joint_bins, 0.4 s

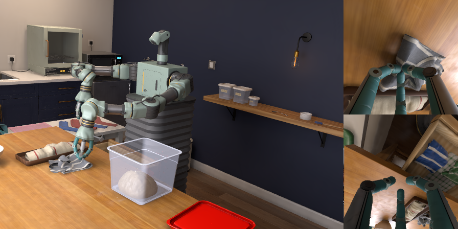R joints 87 46 -88 121 -135 107 132, 464 -194 1008, 17 1 -99, 1 100 1, 27, tips 0 -22 147, 19 11 146, -18 10 146. L joints 75 19 -73 54 95 -97 -63, 690 174 934, 21 -1 -98, 58 81 12, 4, tips 0 12 144, 8 -3 143, -8 -5 143. Torso joints 425. Base. Camera 1530 1517 1579, -71 -66 -25, -70 71 9

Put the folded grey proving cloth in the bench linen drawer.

128 128 128 128 128 128 128 47 128 128 128 128 128 128 128 128 128 138 131 129 136 136 116 138 0 128 128 128 128 128 128 128 128 128 128 128 128 128
